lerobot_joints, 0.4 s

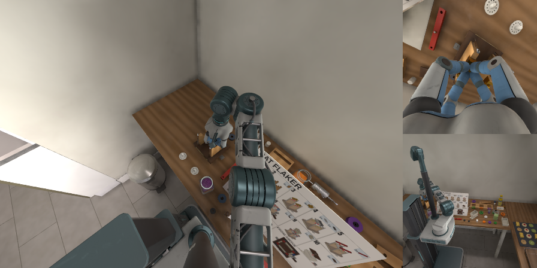R joints -78 -59 67 23 -67 90 36, -312 456 163, -1 0 -100, -97 23 1, 7, tips 0 -14 156, 13 0 154, 0 12 155, -12 0 155. Torso joints 586. Base. Head 141 60. Camera -112 205 761, -39 31 -87, 63 78 0
{"j1.pos": -77.7, "j2.pos": -58.5, "j3.pos": 66.7, "j4.pos": 23.1, "j5.pos": -66.8, "j6.pos": 89.7, "j7.pos": 36.2, "grip.pos": 4, "thumb_x.pos": 0.0, "thumb_y.pos": -13.7, "thumb_z.pos": 155.5, "index_x.pos": 12.7, "index_y.pos": 0.0, "index_z.pos": 154.3, "middle_x.pos": 0.0, "middle_y.pos": 12.4, "middle_z.pos": 155.0, "ring_x.pos": -12.3, "ring_y.pos": 0.0, "ring_z.pos": 154.7, "t1.pos": 585.9, "forward.pos": 0.0, "left.pos": 0.0, "turn_left.pos": 0.0, "pan.pos": 141.1, "tilt.pos": 59.9}

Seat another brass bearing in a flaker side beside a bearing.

{"j1.pos": -77.7, "j2.pos": -58.5, "j3.pos": 66.7, "j4.pos": 23.1, "j5.pos": -66.8, "j6.pos": 89.7, "j7.pos": 36.2, "grip.pos": 0, "thumb_x.pos": 0.0, "thumb_y.pos": -1.4, "thumb_z.pos": 148.0, "index_x.pos": -6.2, "index_y.pos": 0.0, "index_z.pos": 141.9, "middle_x.pos": 0.0, "middle_y.pos": -7.1, "middle_z.pos": 141.9, "ring_x.pos": 6.3, "ring_y.pos": 0.0, "ring_z.pos": 141.4, "t1.pos": 585.9, "forward.pos": 0.0, "left.pos": 0.0, "turn_left.pos": 0.0, "pan.pos": 141.0, "tilt.pos": 59.9}
